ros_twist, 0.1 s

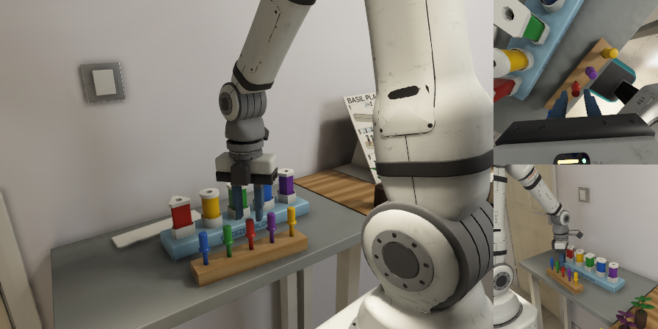R 404 5 111, 0 0 -100, -81 -59 0, 31. Base. Camera -94 346 409, 79 -54 -31, -58 -81 -6

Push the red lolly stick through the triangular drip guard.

twist: {linear: {x: 0.002, y: 0.000, z: -0.066}, angular: {x: 0.00, y: 0.00, z: 0.00}}
gripper: {position: 0.031}
cmd_vel: {linear: {x: 0.000, y: 0.000}, angular: {z: 0.00}}
